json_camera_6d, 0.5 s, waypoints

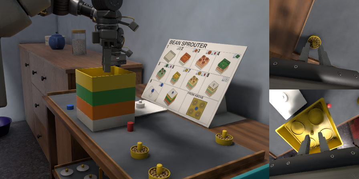R -89 -70 864, -3 97 24, 22 24 -95, 25. L -96 -45 1279, -1 97 24, -72 16 -67, 25. Camera 341, 1 -97 -24
{"right": {"position": [-0.089, -0.070, 0.864], "rotation": [0.975, -0.023, 0.219, 0.218, 0.240, -0.946], "gripper": 0.025}, "left": {"position": [-0.096, -0.045, 1.279], "rotation": [0.691, 0.183, -0.699, -0.723, 0.157, -0.673], "gripper": 0.025}}

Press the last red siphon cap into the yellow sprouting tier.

{"right": {"position": [-0.052, -0.090, 0.823], "rotation": [0.984, 0.154, -0.092, -0.128, 0.243, -0.962], "gripper": 0.029}, "left": {"position": [-0.095, -0.045, 1.278], "rotation": [0.691, 0.183, -0.699, -0.723, 0.158, -0.673], "gripper": 0.025}}
